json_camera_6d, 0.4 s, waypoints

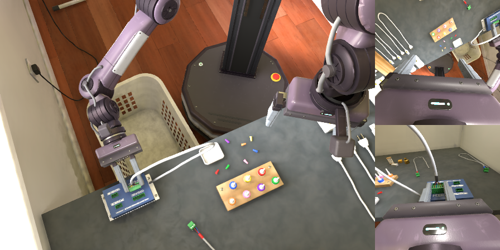R -140 155 841, 41 90 -14, -91 39 -14, 30. L 210 1 583, 1 37 93, -98 -18 8, 110. Camera 1652, 0 -37 -93
{"right": {"position": [-0.140, 0.155, 0.841], "rotation": [0.076, -0.184, -0.980, -0.910, 0.389, -0.144], "gripper": 0.030}, "left": {"position": [0.210, 0.001, 0.583], "rotation": [-0.198, 0.913, -0.357, -0.980, -0.183, 0.077], "gripper": 0.110}}

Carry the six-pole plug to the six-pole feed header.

{"right": {"position": [-0.139, 0.154, 0.841], "rotation": [0.077, -0.176, -0.981, -0.910, 0.390, -0.141], "gripper": 0.045}, "left": {"position": [0.210, 0.000, 0.583], "rotation": [-0.199, 0.912, -0.358, -0.980, -0.183, 0.077], "gripper": 0.110}}
